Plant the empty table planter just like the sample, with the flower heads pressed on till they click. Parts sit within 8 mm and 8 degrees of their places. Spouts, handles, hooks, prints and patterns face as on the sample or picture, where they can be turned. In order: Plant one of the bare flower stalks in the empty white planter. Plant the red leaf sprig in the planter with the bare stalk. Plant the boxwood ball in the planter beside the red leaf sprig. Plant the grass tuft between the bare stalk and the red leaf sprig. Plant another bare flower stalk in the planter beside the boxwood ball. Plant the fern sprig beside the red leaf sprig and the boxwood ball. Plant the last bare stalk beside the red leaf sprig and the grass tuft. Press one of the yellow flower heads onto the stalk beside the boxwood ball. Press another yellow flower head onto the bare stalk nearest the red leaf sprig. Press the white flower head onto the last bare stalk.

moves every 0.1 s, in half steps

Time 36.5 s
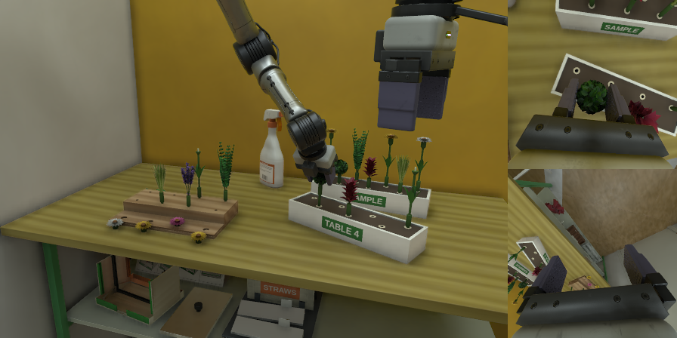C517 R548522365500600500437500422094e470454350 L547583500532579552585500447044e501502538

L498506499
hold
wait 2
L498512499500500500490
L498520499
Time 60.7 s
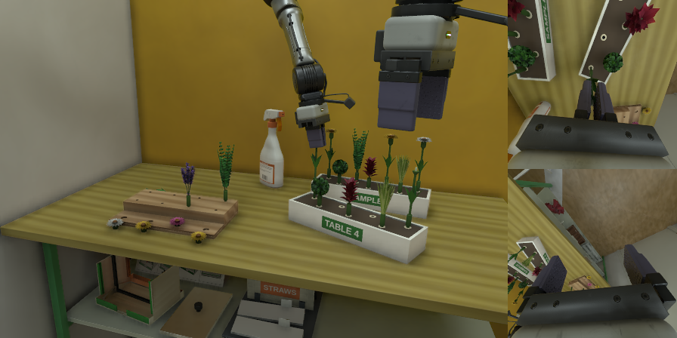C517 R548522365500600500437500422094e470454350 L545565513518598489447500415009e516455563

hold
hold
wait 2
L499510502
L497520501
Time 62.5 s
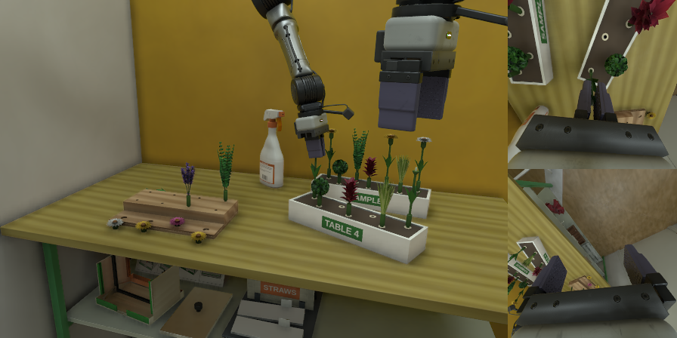C517 R548522365500600500437500422094e471455350 L545571512519598489447501415009e512463563

L497504501
hold
hold
hold
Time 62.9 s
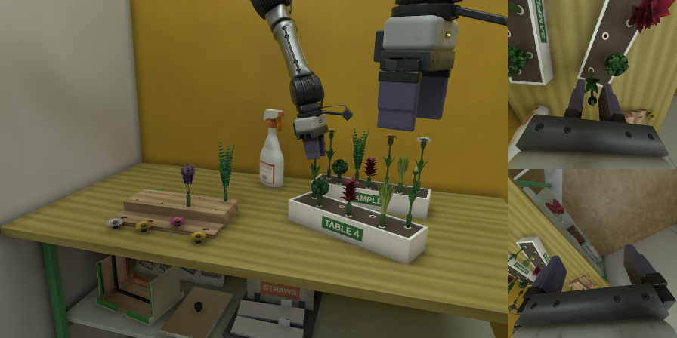C517 R548522365500600500437500422094e471455350 L545572512519598489447501415029e512463563

hold
hold
hold
L500476500
L499450502
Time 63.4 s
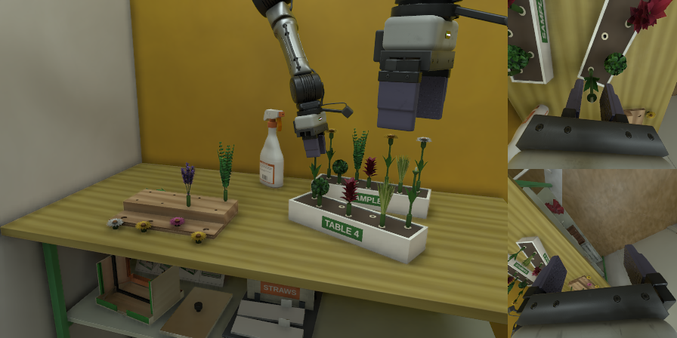C517 R548522365500600500437500422094e471454350 L544570512519598489447501415030e512462563

L498428504501504503500
L487420502503508504500
L460430499503516506500
L428450499504520509500e571408457
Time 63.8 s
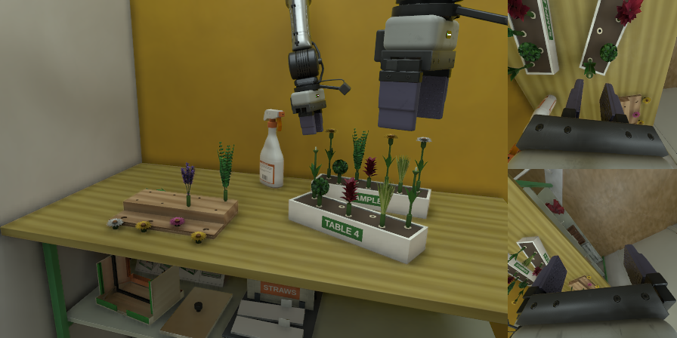C517 R548522365500600500437500422094e470454350 L539554513516598490440501420030e525441560

L402474504504522509500e540452472
L391492507505522507534
L384506508507524508500
L384510508507524508500
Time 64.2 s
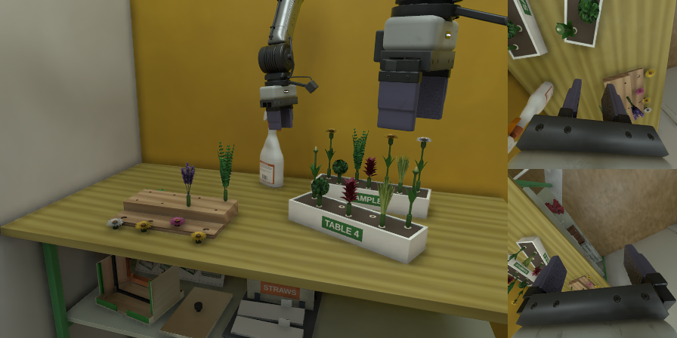C517 R548522365500600500437500422094e471455350 L517552514509599492428501431040e528436558

L387510507507524508500
L387510507508524507500
L390510506508524507500e451548528
L394512506506522506500
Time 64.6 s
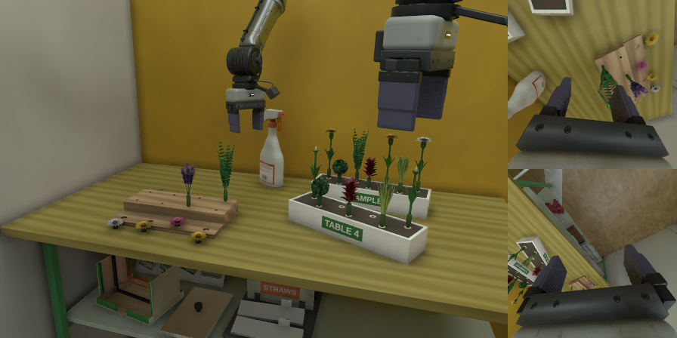C517 R548522365500600500437500422094e471454350 L493554516503600497417500444064e518446564

L411520504506518506500
L429526505506516506500
L460528503
L483524502502506501500
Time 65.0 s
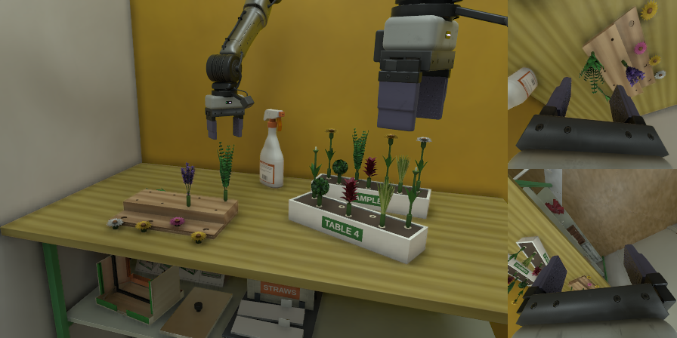C517 R548522365500600500437500422094e471455350 L481559516500600499412500452064e508455568

L497514501
hold
L500500500
hold
hold
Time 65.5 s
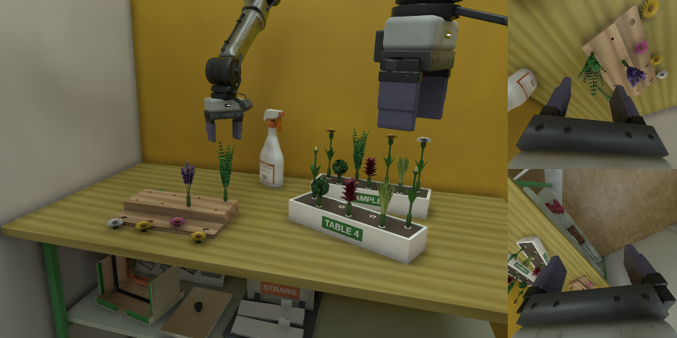C517 R548522365500600500437500422094e470455350 L481561516500600500412500453064e506457568

L502522501
L503546499
L499562497
L501564498500500500496
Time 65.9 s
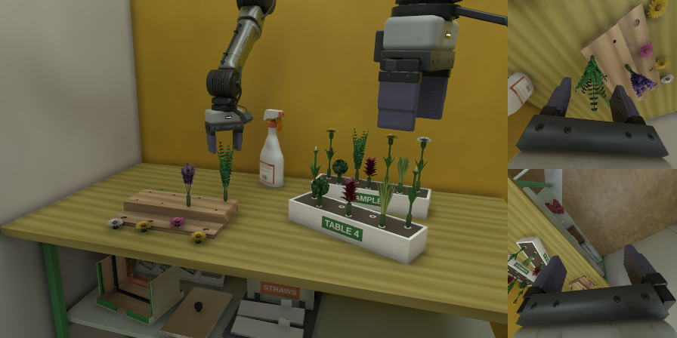C517 R548522365500600500437500422094e470455350 L481570516500600500412500453064e502463568

L501556498
L500544500
L500524500
L500508500500500500496
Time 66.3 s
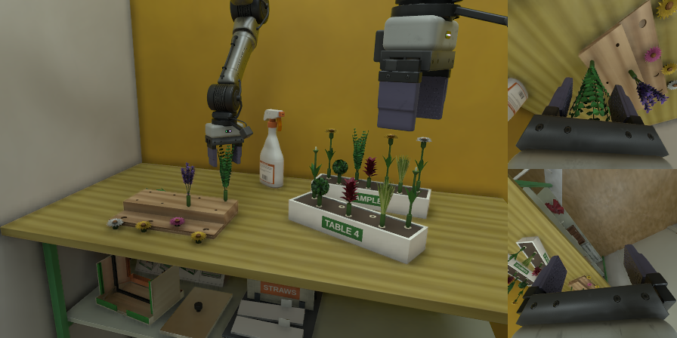C517 R548522365500600500437500422094e471455350 L481578516500600500412500453056e497470567

hold
L502500501500500500496
L500500500
L500500500500500500496
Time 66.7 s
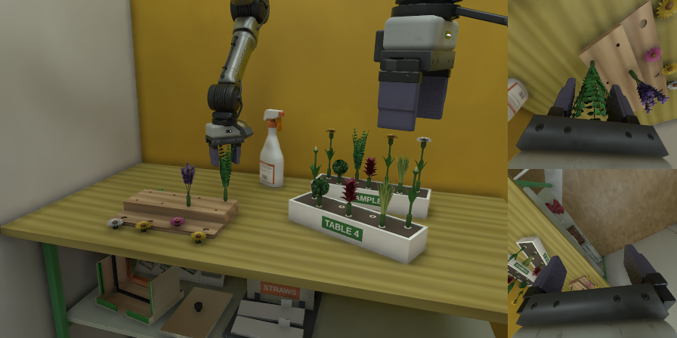C517 R548522365500600500437500422094e470455350 L481578516500600500412500453052e497470567

hold
L500500500500500500496
hold
L500500500500500500496
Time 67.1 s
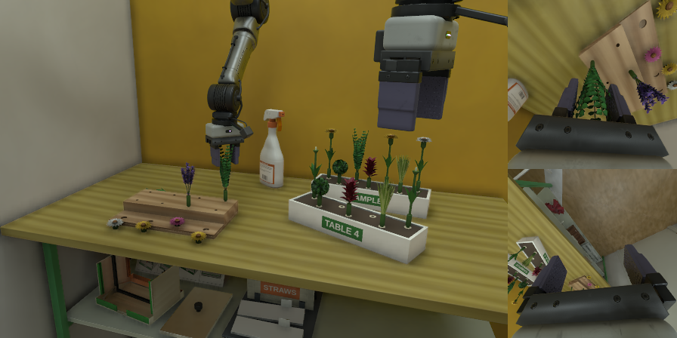C517 R548522365500600500437500422094e470455350 L481578516500600500412500453044e497470567

hold
L500500500500500500496
hold
L500500500500500500496
hold
L500496500500500500496
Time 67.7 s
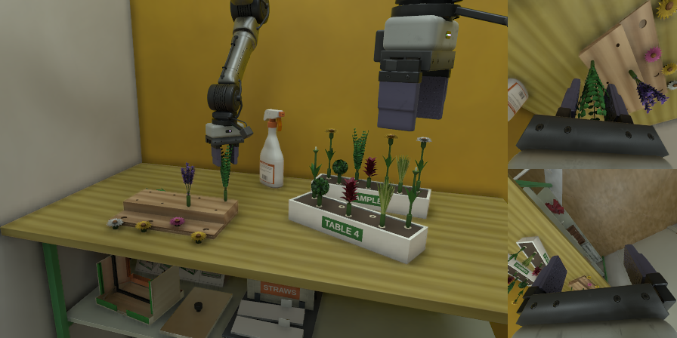C517 R548522365500600500437500422094e470455350 L481578516500600500412500453038e497470567

L500476500
L502456501500500500496
L502442501
L505436498500500500506
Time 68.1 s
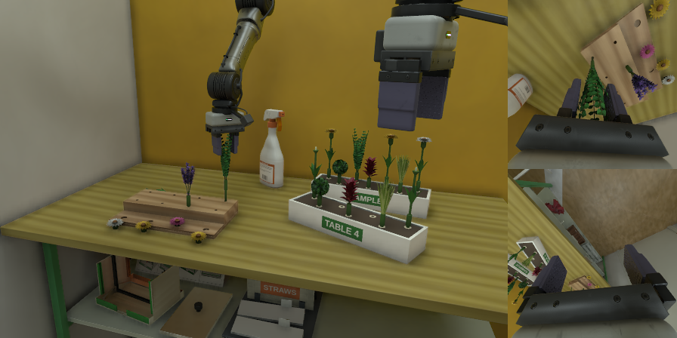C517 R548522365500600500437500422094e470455350 L481569516500600500412500453037e501464568

L526434494
L555436487
L578440483500500500506
L589444478
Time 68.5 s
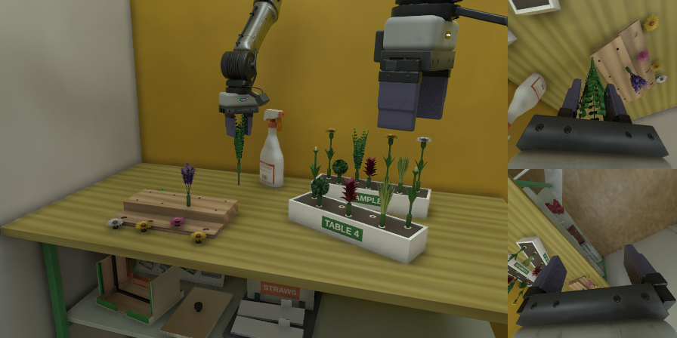C517 R548522365500600500437500422094e470455350 L493555513500600500412500453036e514452566

L595448476
L597452475
L599458476
L602464476
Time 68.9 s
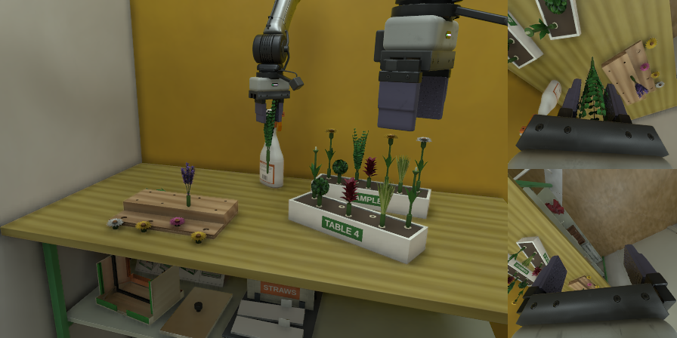C517 R548522365500600500437500422094e470455350 L511547509500600500412500453036e527438559

L602470476
L605476475
L605484475
L607492474
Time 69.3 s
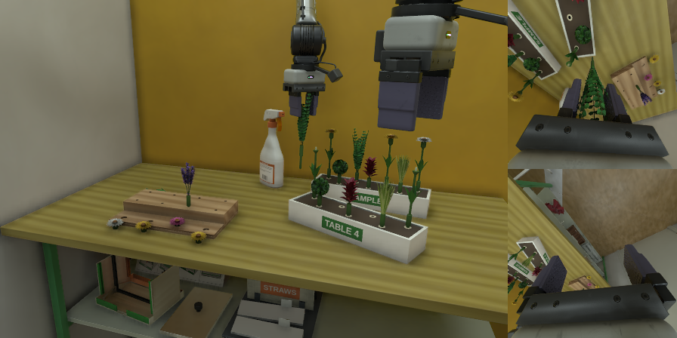C517 R548522365500600500437500422094e470455350 L535541503500600500412500453036e530433556

L607506474501500498500
L602520476
L584544479
L569564483
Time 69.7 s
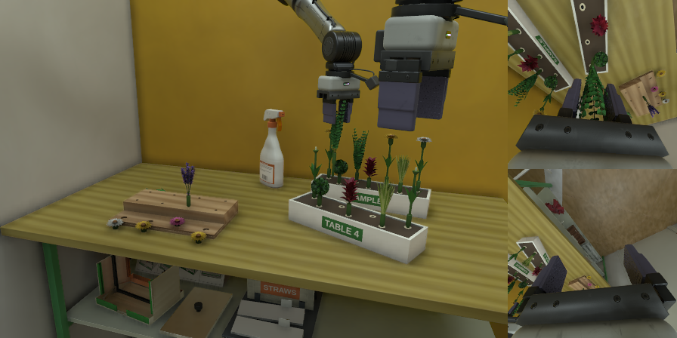C517 R548522365500600500437500422094e471455350 L555547498500600500412500453036e522454559

L543574487500500500500
L520570493
L505554498
L500536500
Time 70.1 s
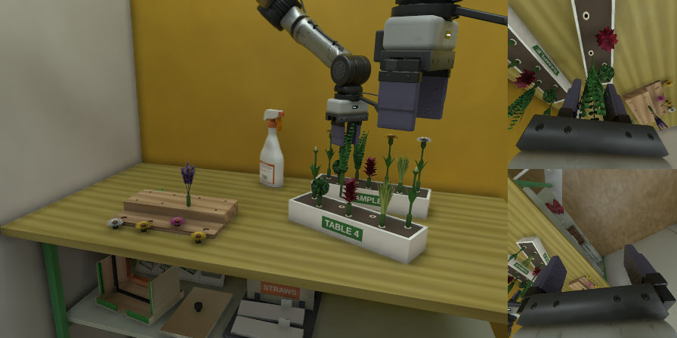C517 R548522365500600500437500422094e471455350 L560559497500600500412500453036e518471554

L500516500
hold
L499500502
hold
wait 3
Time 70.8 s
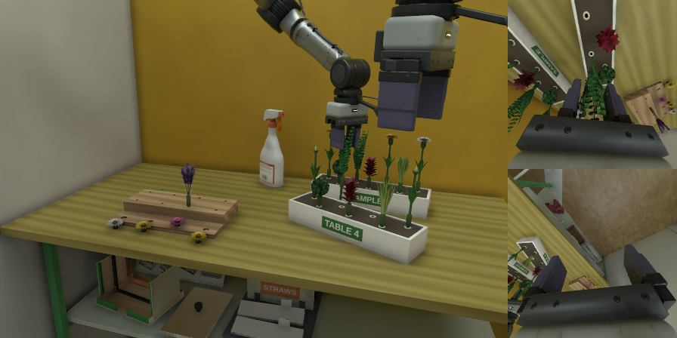C517 R548522365500600500437500422094e470455350 L559561497500600500412500453036e518473554

L503508499
L505516498
L505520498
L504518500
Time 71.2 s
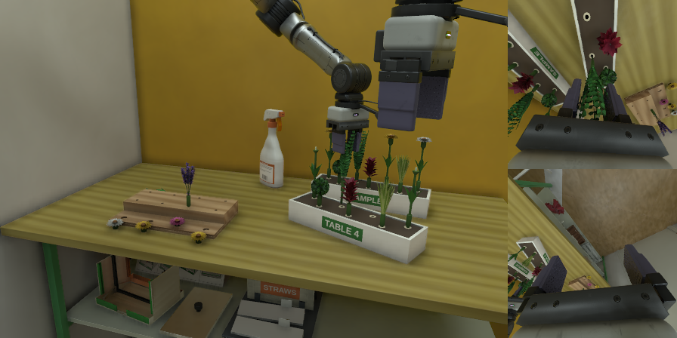C517 R548522365500600500437500422094e470455350 L560564497500600500412500453036e517475552

L504516502
L502514501
L500514500
L500512500
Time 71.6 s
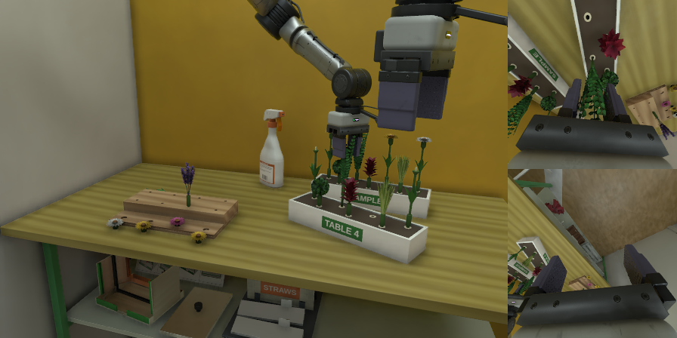C517 R548522365500600500437500422094e470455350 L561567497500600500412500453036e517478551

L500508500
hold
hold
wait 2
L500508500
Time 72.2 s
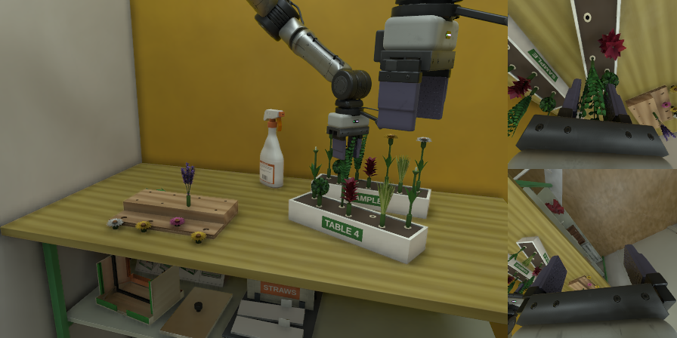C517 R548522365500600500437500422094e470455350 L561567497500600500412500453036e517478551

L498518499
L497524501501500498500
L497524501
L499524502
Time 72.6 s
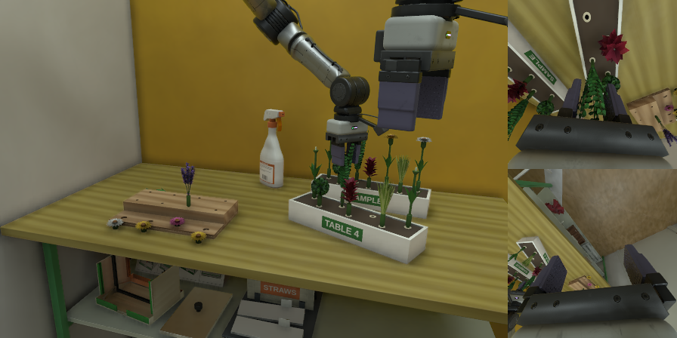C517 R548522365500600500437500422094e470455350 L560572497501600500412501453036e516481550

L500524500
L498520499
L498516499501500498500
hold
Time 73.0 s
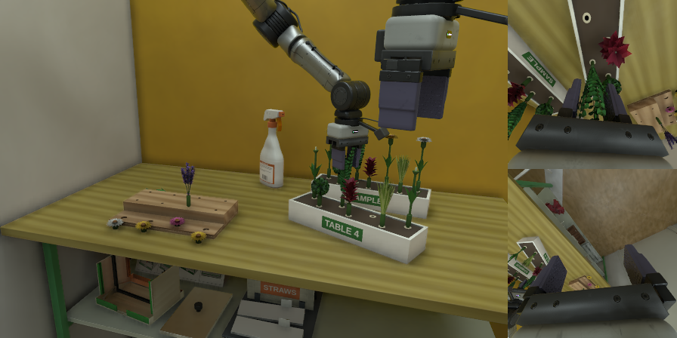C517 R548522365500600500437500422094e471454350 L561574496500600500412500453036e515483548

L496518503
hold
hold
L494510503
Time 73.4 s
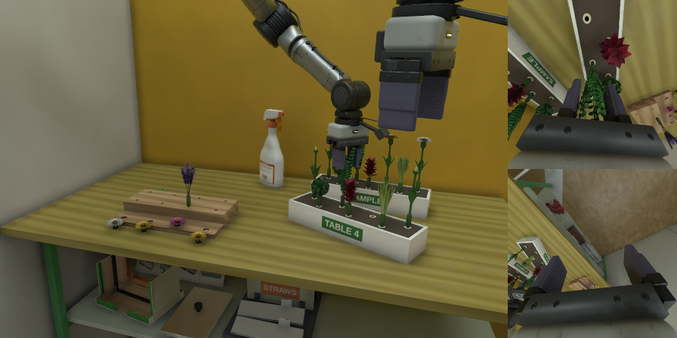C517 R548522365500600500437500422094e471455350 L561574496500600499412500453036e515483548

L494504503501500498524
hold
hold
hold
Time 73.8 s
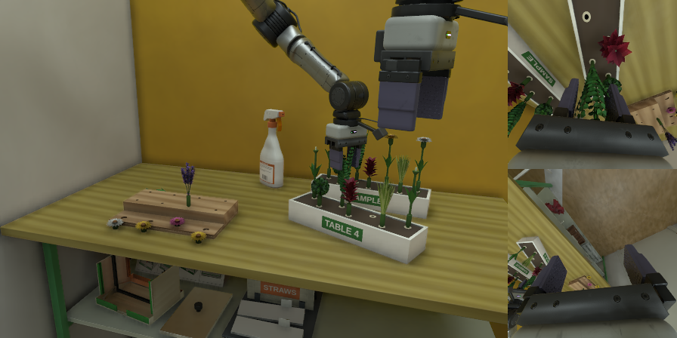C517 R548522365500600500437500422094e471455350 L560574497501600500412501453048e515483549

hold
hold
hold
hold
L501476498
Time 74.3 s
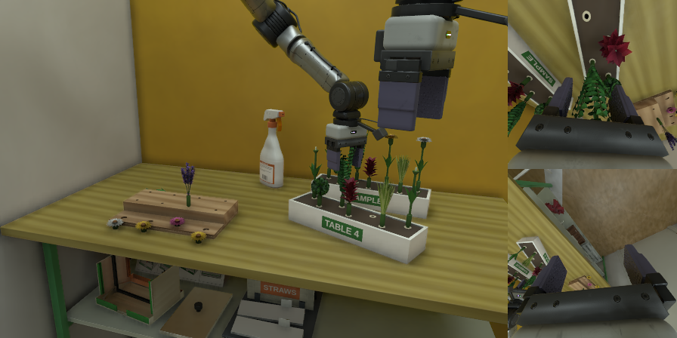C517 R548522365500600500437500422094e470454350 L560574497501600500412501453060e515483549

L501450498
L504430502
L498424504500502500500
L488426505500512500500
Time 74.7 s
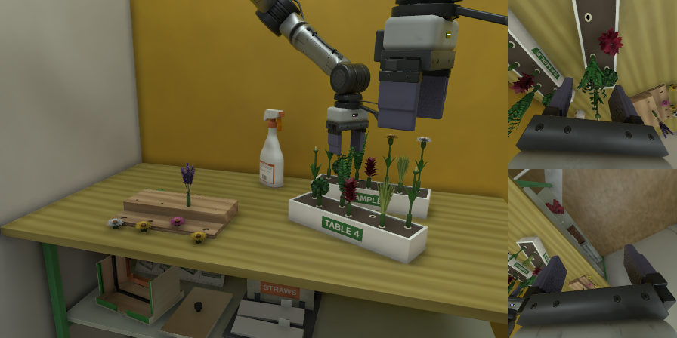C517 R548522365500600500437500422094e470455350 L560562497501600500411501454060e518474554

L474432511500522500500
L452452522500532500500
L431474531499538502500
L420494534499540502500
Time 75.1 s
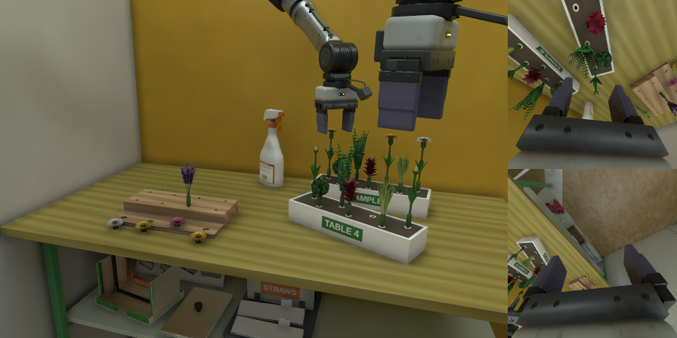C517 R548522365500600500437500422094e470455350 L551551501502600500404501473060e521456560

L417504535499540502500
L418510533499540502500
L418514533502540501496
L419516536502540501500
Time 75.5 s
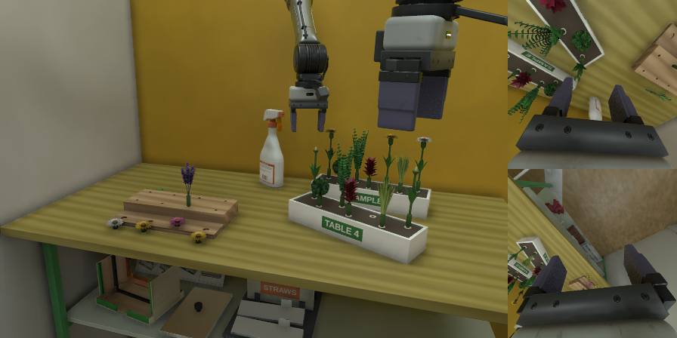C517 R548522365500600500437500422094e470455350 L534553508501600499400501502060e524444560

L419518536500538500500
L422520535500538500500
L421524532500538500500
L421526532500540500496
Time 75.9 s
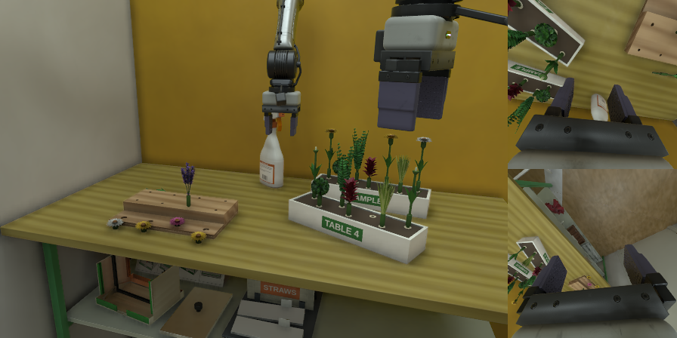C517 R548522365500600500437500422094e470455350 L517557515501600499405501530056e523443561

L422526535500540500500
L423528533502538501496
L423530533502538501500
L424532532500540500496
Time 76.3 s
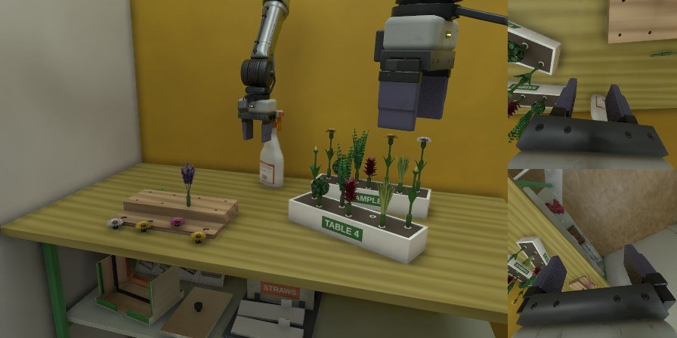C517 R548522365500600500437500422094e470455350 L501563522500600500417501555048e517448565

L425532534500540500500
L426534533500540500496
L426536533500538500500e447534519
L427536531500538500496e445534518
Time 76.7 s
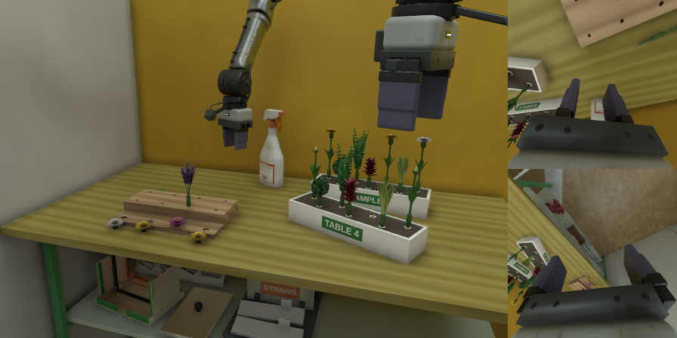C517 R548522365500600500437500422094e470454350 L486570529500600499436501577040e507455569

L426538533502540501500e447534514
L428540532500540500496
L427540531500540500500
L429542530500538500496
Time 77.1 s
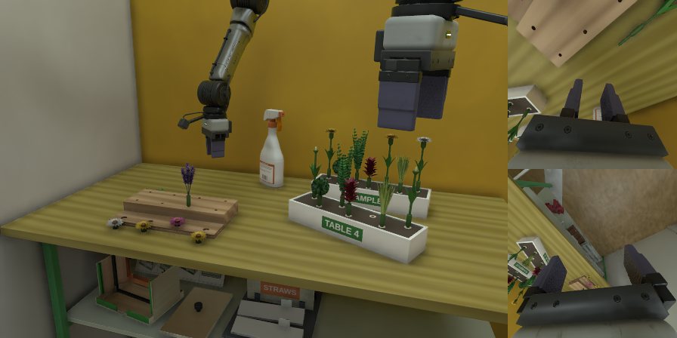C517 R548522365500600500437500422094e471455350 L470578536500600499461501592032e496463571

L429544530500538500500
L432546529500538500500
L432548529502540501500
L436552527502540501500
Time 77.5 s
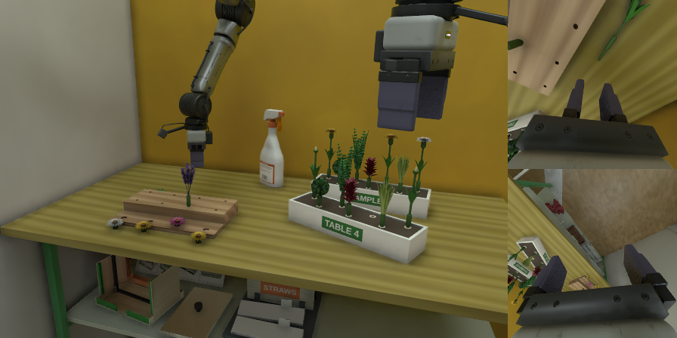C517 R548522365500600500437500422094e471455350 L456588542500600500488500599028e485471571

L441554525500538500500
L449558523500536500500
L461558518500532500500
L479546509500522500500
